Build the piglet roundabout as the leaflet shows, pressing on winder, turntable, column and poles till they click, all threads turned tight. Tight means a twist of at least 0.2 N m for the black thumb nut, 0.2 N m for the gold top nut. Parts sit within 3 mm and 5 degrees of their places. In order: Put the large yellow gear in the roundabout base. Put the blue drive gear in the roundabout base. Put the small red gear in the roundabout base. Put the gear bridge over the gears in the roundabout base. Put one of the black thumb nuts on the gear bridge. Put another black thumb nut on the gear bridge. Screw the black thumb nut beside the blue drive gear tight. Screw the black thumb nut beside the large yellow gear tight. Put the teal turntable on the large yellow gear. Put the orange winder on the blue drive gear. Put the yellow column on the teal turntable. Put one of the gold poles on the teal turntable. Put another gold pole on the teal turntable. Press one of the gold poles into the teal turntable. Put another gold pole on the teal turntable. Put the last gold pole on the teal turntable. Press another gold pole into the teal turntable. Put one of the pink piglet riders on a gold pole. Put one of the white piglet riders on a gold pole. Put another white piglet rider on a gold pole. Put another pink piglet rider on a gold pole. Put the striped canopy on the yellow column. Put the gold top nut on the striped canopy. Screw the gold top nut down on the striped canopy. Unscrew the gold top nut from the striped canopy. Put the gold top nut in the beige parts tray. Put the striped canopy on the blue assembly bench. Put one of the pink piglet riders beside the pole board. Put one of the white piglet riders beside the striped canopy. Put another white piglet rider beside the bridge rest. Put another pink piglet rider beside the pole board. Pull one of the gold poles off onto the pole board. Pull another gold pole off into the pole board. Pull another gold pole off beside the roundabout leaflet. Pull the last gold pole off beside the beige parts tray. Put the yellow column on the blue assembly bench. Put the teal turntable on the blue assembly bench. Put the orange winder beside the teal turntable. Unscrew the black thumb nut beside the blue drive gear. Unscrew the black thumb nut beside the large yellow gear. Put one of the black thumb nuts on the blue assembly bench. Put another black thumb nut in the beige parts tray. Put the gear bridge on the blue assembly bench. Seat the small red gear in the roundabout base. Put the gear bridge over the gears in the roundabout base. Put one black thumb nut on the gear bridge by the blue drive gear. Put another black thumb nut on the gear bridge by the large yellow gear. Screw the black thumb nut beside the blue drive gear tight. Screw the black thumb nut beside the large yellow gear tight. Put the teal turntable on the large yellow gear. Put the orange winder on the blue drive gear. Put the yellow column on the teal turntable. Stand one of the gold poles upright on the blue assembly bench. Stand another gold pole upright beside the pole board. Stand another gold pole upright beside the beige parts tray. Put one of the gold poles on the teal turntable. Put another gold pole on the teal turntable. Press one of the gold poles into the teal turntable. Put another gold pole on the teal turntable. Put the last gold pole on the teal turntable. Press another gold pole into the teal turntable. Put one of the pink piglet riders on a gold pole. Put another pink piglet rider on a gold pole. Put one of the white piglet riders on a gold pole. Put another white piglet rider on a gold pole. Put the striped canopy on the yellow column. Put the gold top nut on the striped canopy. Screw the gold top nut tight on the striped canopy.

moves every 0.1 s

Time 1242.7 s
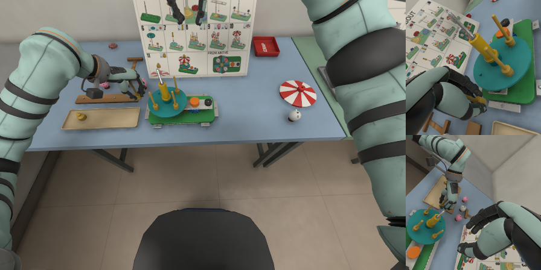C562 R492538339500600500404500529026t513520605i520559606m506559606e563536299 L449587333499600499431499428009t513472605i520450605m505451605e387574270 E501546

L539489518501515499500t500488496
L528499512501510500500m500507497
L516503506501506500500
L506501502
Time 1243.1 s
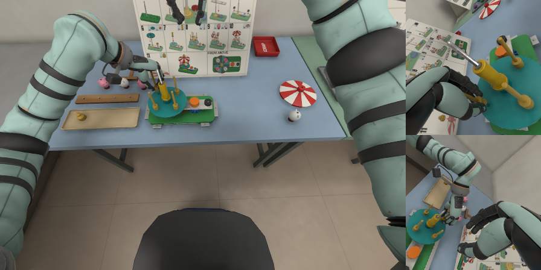C562 R492538339500600500404500529026t513520605i520559606m506559606e562536299 L462586339499600500419499441008t513471604i520450606m505451606e397573279 E501546

hold
hold
hold
L499502498501500498500
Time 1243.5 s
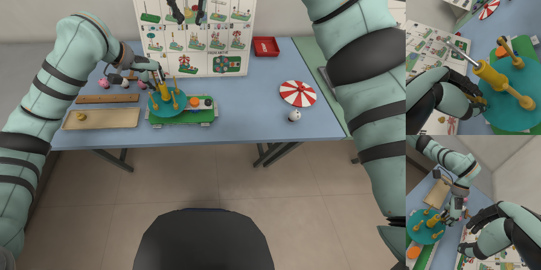C562 R492538339500600500404500529026t513520605i520559606m506559606e563536299 L462586340500600501419500441008t513471604i520450606m505451606e397574280 E501546

L498505497502500497500
L499504498502500498500
L500504499
L501504499
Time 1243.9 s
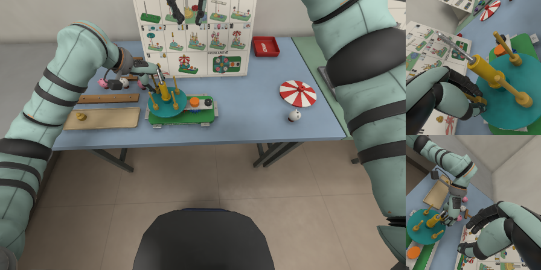C562 R492538339500600500404500529026t513520605i520559606m506559606e563536299 L461589340503600503419504441008t513471604i520450606m505451606e396577277 E501546

L501503499e505507500
L501501499
hold
hold
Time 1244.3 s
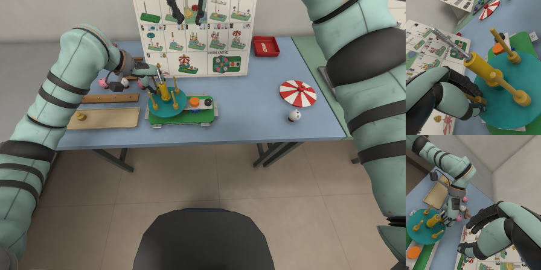C562 R492538339500600500404500529026t513520605i520559606m506559606e563536299 L461590339503600503419504441008t513471604i520450606m505451606e397579277 E501546

R496509493501494500500t500499500i500501500
R490520487501488500500
R487526484500486500500
R486529483500484500500e488527500 Lt500490497
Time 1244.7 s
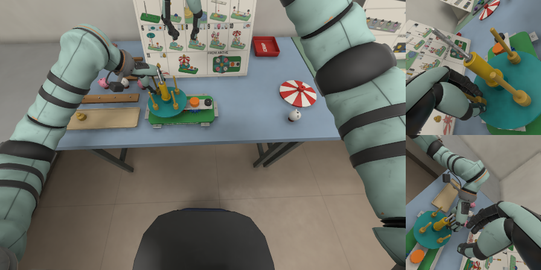C562 R488546335500600500401500515027t513519605i520559606m506559606e561542299 L461590340503600503419504441008t513471604i520450606m505451606e397579277 E501546

R486530482500483500500
R486530482500484500500
R486529482500484500500
R486529483500484500500
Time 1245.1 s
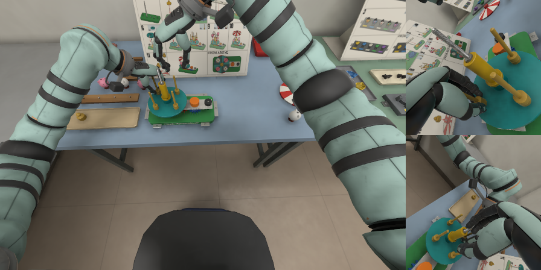C562 R482560328500600501401500489028t513519605i520559606m506559606e556554298 L461590339503600503419504441008t513471605i520450606m505451606e397579277 E501546

R489526486500488500500
R494521491500493500500
R498511495500497500500
hold
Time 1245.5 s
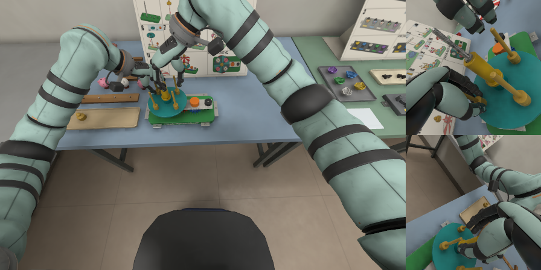C562 R478569324500600501403500477028t513519605i520559606m506559606e554560297 L461590339503600503419504441008t513471605i520450606m505451606e397579277 E501546

hold
hold
R500509499499500500500
R500519498
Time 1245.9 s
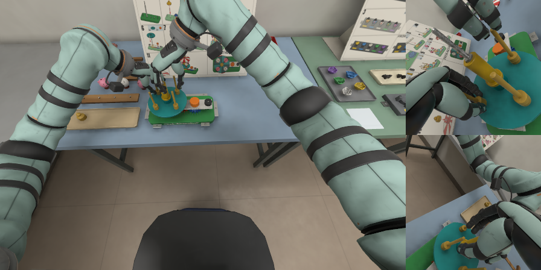C562 R478573324500600500403500477028t513519605i520559606m506559606e554561297 L461590340503600503419504441008t513471605i520450605m505451606e397579277 E501546

R500523498
R501525499
R501525499e497520493
R501524499
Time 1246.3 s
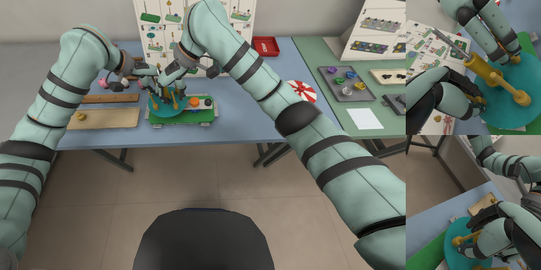C562 R478584324500600500403500477028t513519605i520559606m506559606e554569294 L461590340503600503419504441008t513472605i520450605m505451606e397579277 E501546

R501519499
R501513498
R501506498
hold
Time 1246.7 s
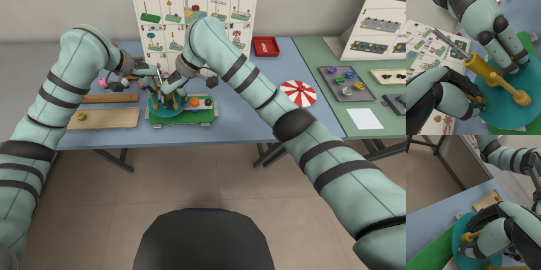C562 R478590324500600500403500477028t513519605i520559606m506559606e554574292 L461590340503600503419504441008t513472605i520450605m505451606e397579277 E501546

R501499499
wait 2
R501498499
Rt500506500i500494500m500493500 Lt500484494i499508497m499510495
Lt501477491i499511496m499513493
Rt500506499i500493499m500493499
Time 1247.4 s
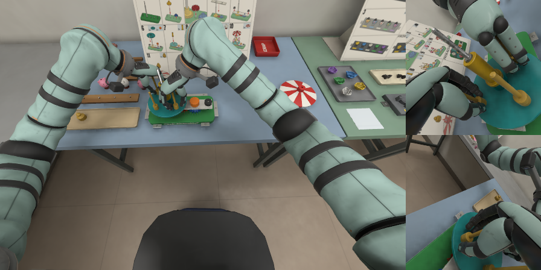C562 R478590324500600500403500477020t513523605i520556606m506554606e554574292 L461590340503600503419504441007t513471604i520451605m504452605e397579277 E501546

Rt500506499i500493499m500493499 Lt501477490m500513493
Rt500505500i500494500m500494500 Lt500484494i498506498m501510495
Rt500503500m500497500 Lt500485495
Rt500498500i500495500m500500499
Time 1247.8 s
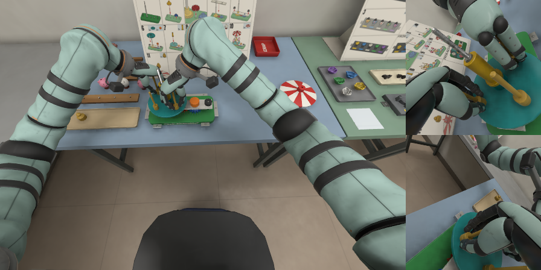C562 R478590324500600500403500477011t513526605i520549606m506550606e554574292 L461590340503600503419504441006t512470604i521451605m504451605e397579277 E501546

Rt500505499i500498499m500496498 Li498507497
Rt501515495i499494497m499491496
Rt502520493i498494497m499490496
R501499499
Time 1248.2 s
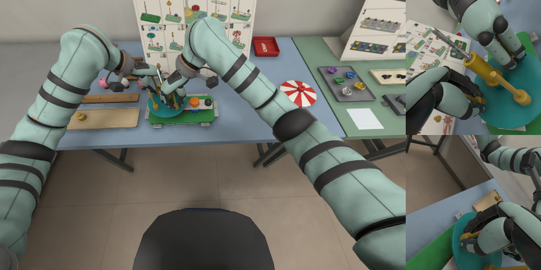C562 R478590324500600500403500477008t513528604i520547605m505549605e554574292 L461590340503600503419504441007t512471605i520452605m505451605e397579277 E501546

R501500499t501517494i499493498 L501500499
R501501499m499490496 L501502499
R501503499t501517494i499492497 L501503499t501482493m500511494
R501505499t501520493m500489495 L500505499t502480492i498508497m500512494
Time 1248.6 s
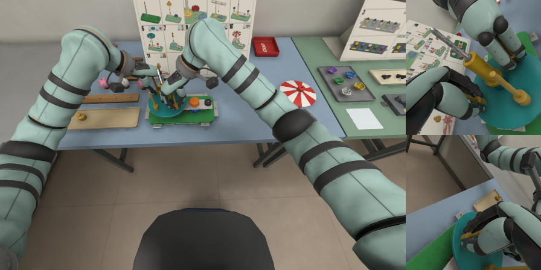C562 R478590324500600500403500477007t513528604i520546605m505549605e554574293 L461590340503600503419504441007t512471605i520452605m505451605e397579277 E501546

R501506500t502522491i498492496m500488494 L500507499t502478490i498509497m499513493
R501507500t502523490m500487494 L500508499t502477490m499514493
R501507500 L500508500
R501504500 L501505500t503478491
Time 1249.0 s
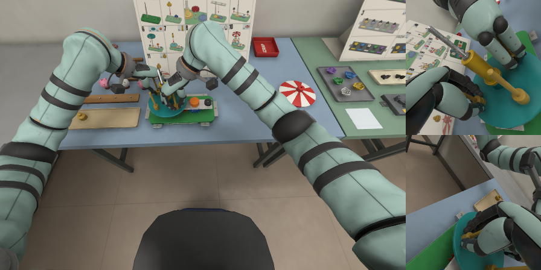C562 R478591324499600500403499477007t513528604i520545604m507549605e554575293 L461591341503600504419504441006t512470604i521452605m506451605e397580277 E501546

R501501500 L501502499t503477490i497510496m498513494
R501498500 L501500499
R501496500 L501497499
R501495499 L501495499
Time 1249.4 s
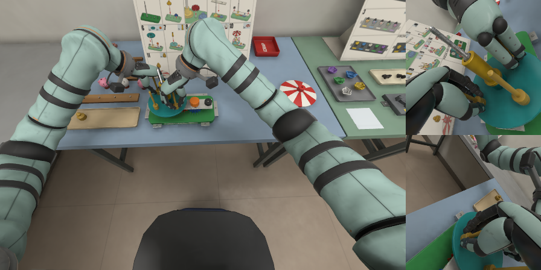C562 R478590324500600500403500477007t514528604i520546604m507549606e554574293 L461590340503600503419504441006t512470604i520452605m504451605e397579277 E501546

R501494499t501521492i498494498m497488494 L501495499
Rt501522491i498493497m497487493 L501495499
Rt501523490i498492497m497486493
R501499499 L500499499t502483494i498507497m501509496
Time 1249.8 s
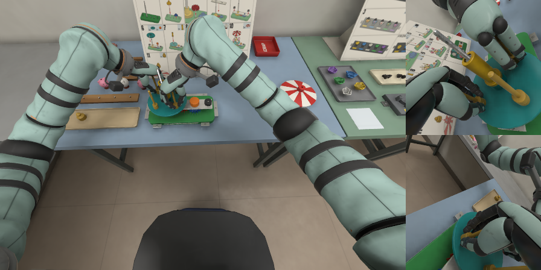C562 R478589324500600500403500477006t514529604i520546605m505549606e554573293 L461589340503600503419504441006t512470604i520452605m504451605e397578277 E501546

R501501499t501520492i498492497m500488494 L500501499t502484494
R500501499t501522491i497491496m502488494 L501502499
R500501499t500519493i497492497m502490495 L501501499
Rt499516494i498493497m500491496
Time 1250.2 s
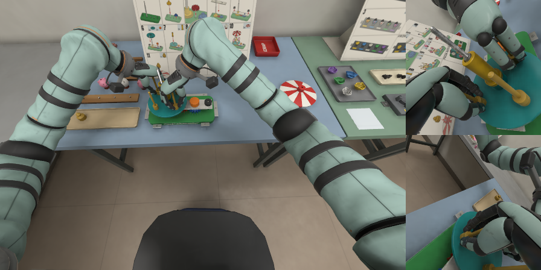C562 R478590324500600500403500477007t515529604i520548605m505548605e554574292 L461590339503600503419504441007t512470604i520451605m505451606e397579276 E501546

Rt499519492i498490496m500490495
Rt499520492
Rt498515494i498492497m500491496
Rt498518493m500490495
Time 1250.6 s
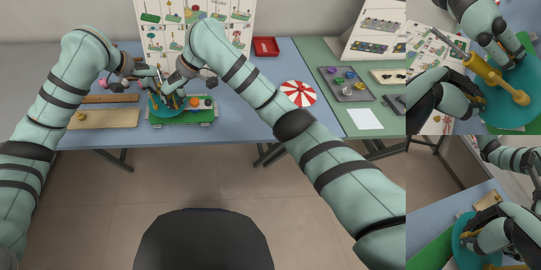C562 R478590324500600500403500477007t515529604i521548605m505548606e554574292 L461590339503600503419504441007t512470604i520451605m505451606e397579277 E501546

Rt499509497i498496499m500495498 Lt500492498i499504499m500505498
Rt501500500i500501500m501500500 Lt499500500i500501500m500501500
Rt501499500m500501500 Lt500501500i500499500m500499500
Rt500499500i500502500m500501500 Lt500501500i500498500m500498500
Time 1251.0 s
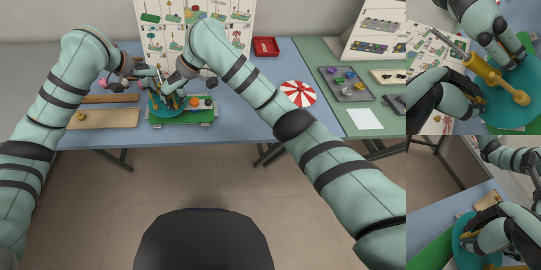C562 R478590324500600500403500477010t515527604i521549605m505550606e554574292 L461590339503600503419504441010t512472605i521450605m505450606e397579277 E501546

Rt500499500i500502500m499502500 Lt500502500i500498500m500498500
R501498499t500498500i500503500m500503500 Lt500502500i500497500m500497500
Rt499492500i500509500m500510499 Lt500508500i500491500m500491500
Ri499508500m500508499 Lt501513500i499486500m500487500
Rt499495500 Lt501517500i499483500m500483500
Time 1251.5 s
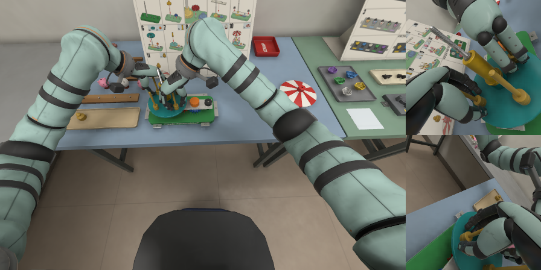C562 R478590324500600500403500477024t514521604i521556605m505557605e554574292 L461590339503600503419504441025t512479605i521441605m505441606e397579277 E501546

Rt499499500
Lm501493499
hold
hold
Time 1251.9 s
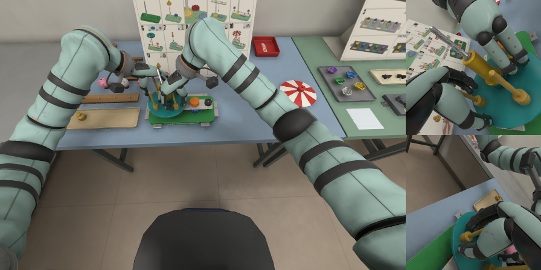C562 R478590324500600500403500477027t513520604i520559605m505559605e554574292 L461590339503600503419504441050t513492605i520429605m506429605e397579277 E501546

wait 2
L501498499
R501490499 L501490499
R501475499 L500477498
R501463498 L500466498
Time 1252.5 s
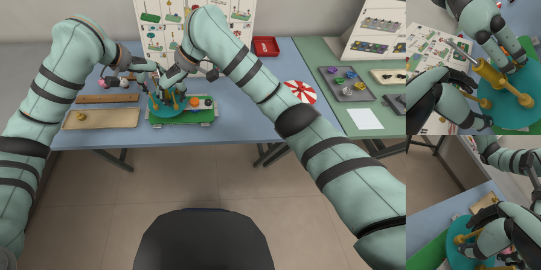C562 R478583324500600500403500477027t513520604i520559605m505559605e554571293 L461584339503600503419504441050t513492605i520429605m506429605e396576278 E501546

R501458498 L500460498
R510464499500502500500e504480506 L498464500500498500500e501480510
R525478499500507500500e520495502 L494475504500494500500
R539492499500511500500e536506498 L491490509499490500500
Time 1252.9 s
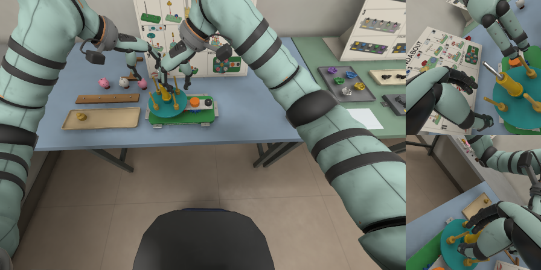C562 R485571324500600500401500484027t513520604i520559605m505559605e558563296 L459572341502600503423504436050t513492605i520429605m506429605e396567282 E501546

R549504499500514500500e545514493 L488503514499486501500
R553510499499515500500 L486511516500483501500
R553511499499515500500 L484513516500483500500
R553511499499515500500 L484513516500483500500
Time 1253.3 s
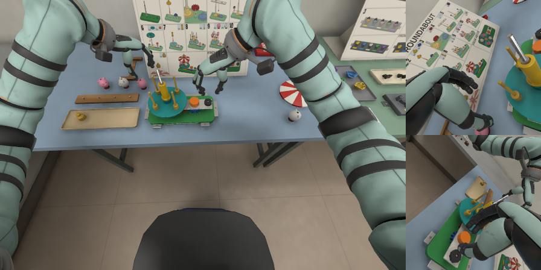C562 R507575323499600500400499507027t513520604i520559605m505559605e579569291 L452577348502600502441502419050t513492605i520429605m506429605e394567280 E501546

R553511499499516500500e543514477 L484514515500483501500
R553512499500516499500e539513474 L484514516500483501500
R553512499500515499500e538510472 L485513516500483501500
R553512499499515499500e536509470 L485513516500482501500
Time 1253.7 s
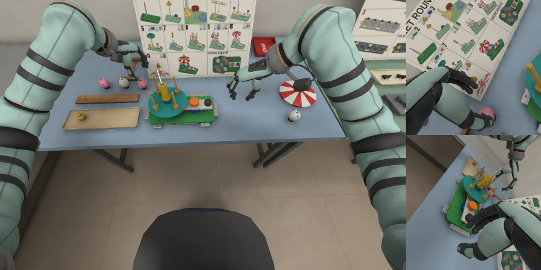C562 R530581323499600500405499530027t513520604i520559605m505559605e598574280 L445584356501600501464501407050t513492605i520429605m506429605e395569280 E501546

R553512499499516499500e533508469 L484514516500482501500
R553511499500516500500e531507467 L486515513500485501500
R553511499500515500500e527506467 L491516509500490500500
R553512499499515499500e523505467 L495513505500494500500
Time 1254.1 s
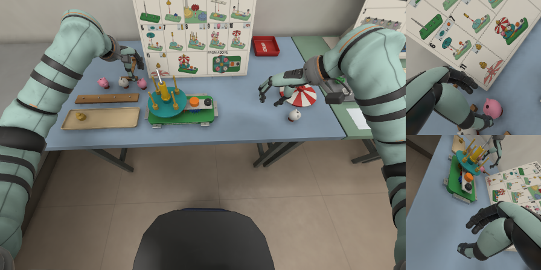C562 R553586323499600500414499552027t513520604i520559605m505559605e612577264 L439590362500600500483500401050t513492605i520429605m506429605e396571280 E501546

R553512499500516499500e520504468
R552511499500516499500e517504469 L499500499
R551511499500515499500e513504472
R539508499500512499500e508503480
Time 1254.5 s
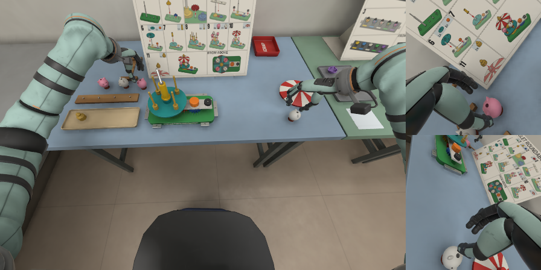C562 R575591323499600500428499570027t513520604i520559605m505559605e620579250 L439591362500600500485500401050t513492605i520429605m506429605e396572280 E501546

R518504499
hold
hold
hold
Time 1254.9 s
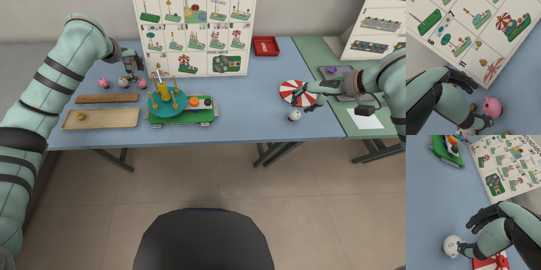C562 R578592323500600500430500572027t513520604i520559605m505559605e621579247 L439591362500600500484500401050t513492605i520429605m506429605e396572280 E501546

hold
hold
R499499499
hold
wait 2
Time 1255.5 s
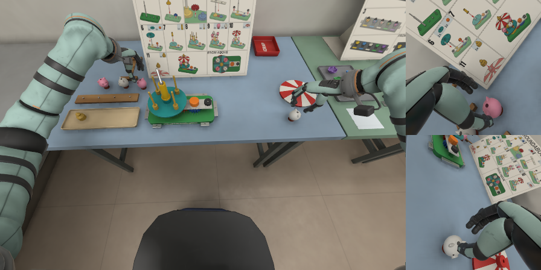C562 R578592323500600500430500572027t513520604i520559605m505559605e621579247 L439591362500600500484500401050t513492605i520429605m506429605e396572280 E501546

L500506499
L499515500
L499519500
L499519499
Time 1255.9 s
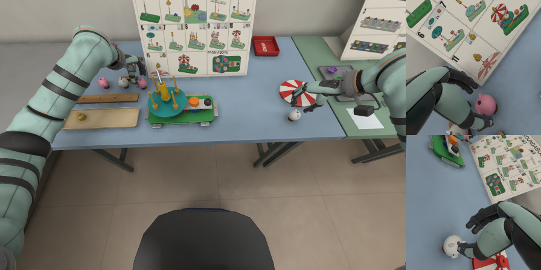C562 R578592323500600500430500572027t513520604i520559605m505559605e621579247 L439598362500600500484500401050t513492605i520429605m506429605e397575279 E501546

L499514499
L499509499
L500504498
hold
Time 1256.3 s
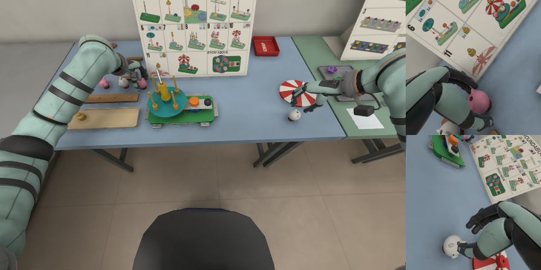C562 R578592323500600500430500572027t513520604i520559605m505559605e621579247 L439602362500600500484500401050t513492605i520429605m506429605e397577278 E501546

L500499499
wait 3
Lt500495500i500505500m500505500
hold
Lt500495500i500505500m500505500
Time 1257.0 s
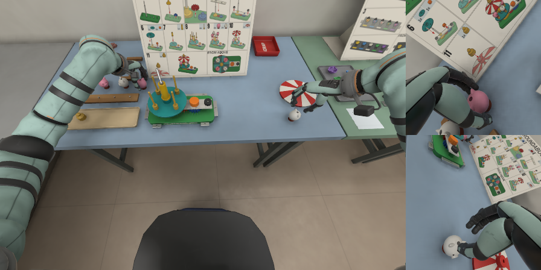C562 R578592323500600500430500572027t513520604i520559605m505559605e621579247 L439603362500600500484500401043t513488605i520433605m506433605e397577278 E501546

Lt500496500i500505500m500505500
Lt500496500i500505500m500505500
Lt500496500i500505500m500505500
Lt500496500i500505500m500505500
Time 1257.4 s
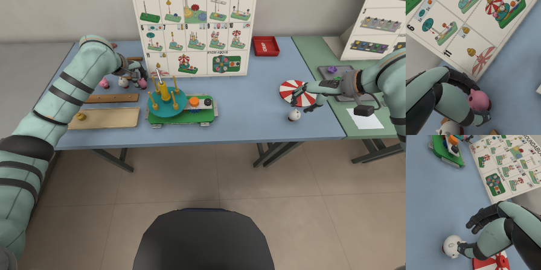C562 R578592323500600500430500572027t513520604i520559605m505559605e621579247 L439603362500600500484500401033t513484605i520439605m506439605e397577278 E501546

Lt500496500i500505500m500505500
Lt500495500i500505500m500505500
Lt500498500i500501500m500501500
Lt500494499i500502499m500501499
Lt500490498i499503499m500503499
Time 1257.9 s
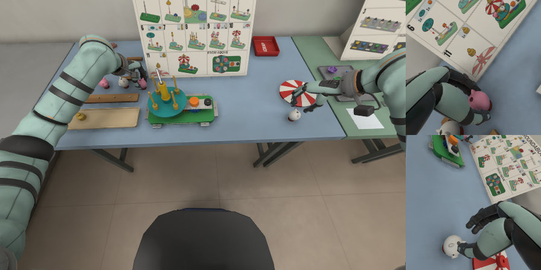C562 R578592323500600500430500572027t513520604i520559605m505559605e621579247 L439603362500600500484500401029t513483605i520441606m506441605e397577278 E501546

L500491499
L500477499t501491498i499506499m500505499
L501465498
L504459496500501500500
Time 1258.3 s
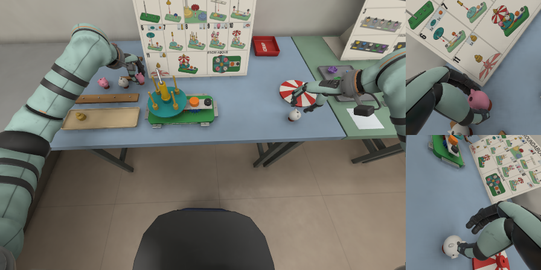C562 R578592323500600500430500572027t513520604i520559605m505559605e621579247 L439594362500600500485500401028t513482605i520442605m506441605e396573280 E501546

L513459492
L524462485500502500500
L532466480500503500500
L536468479499503500500
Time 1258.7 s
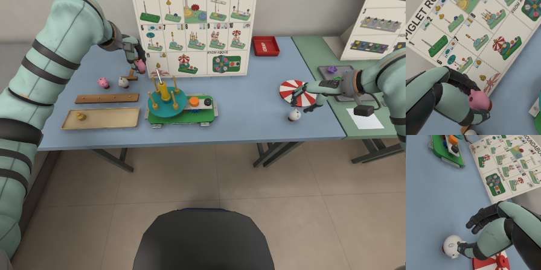C562 R578592323500600500430500572027t513520604i520559605m505559605e621579247 L449578356500600501481501402028t513482605i520442605m506442605e398565284 E501546

L538469478499503500500
L538469477500503500500
L539473477500503499500
L540479476499504499500e521487514
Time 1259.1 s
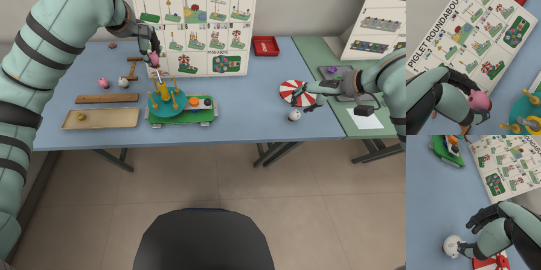C562 R578592323500600500430500572027t513520604i520559605m505559605e621579247 L465566347500600501477501403028t513482605i520442605m506442605e403557290 E501546

L535490479
L525505485500502500500
L513510491
L504504496
